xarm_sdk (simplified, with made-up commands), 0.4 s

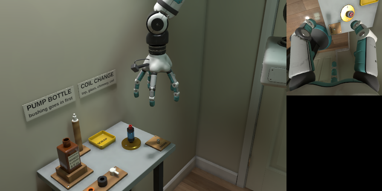R 501 189 238, 0 0 -100, 16 -99 0, 139, tips 0 -81 149, 73 -24 150, 45 62 150, -45 62 150, -73 -24 150. Camera 169 1004 641, 39 -82 -43, -91 -42 -3
arm.set_servo_cartesian([500.9, 188.7, 237.7, 179.7, 0.1, 9.0])
arm.set_gripper_position(748)
arm.move_thumb(0.0, -80.5, 148.8)
arm.move_index(72.7, -23.9, 149.9)
arm.move_middle(44.7, 61.6, 149.9)
arm.move_ring(-44.7, 61.6, 149.9)
arm.move_little(-72.7, -24.0, 149.9)

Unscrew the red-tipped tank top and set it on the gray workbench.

arm.set_servo_cartesian([527.4, 200.0, 234.2, 180.1, 0.0, -4.2])
arm.set_gripper_position(723)
arm.move_thumb(0.0, -74.0, 146.6)
arm.move_index(68.4, -22.4, 146.3)
arm.move_middle(44.3, 60.8, 146.3)
arm.move_ring(-44.3, 60.8, 146.3)
arm.move_little(-68.5, -22.4, 146.3)
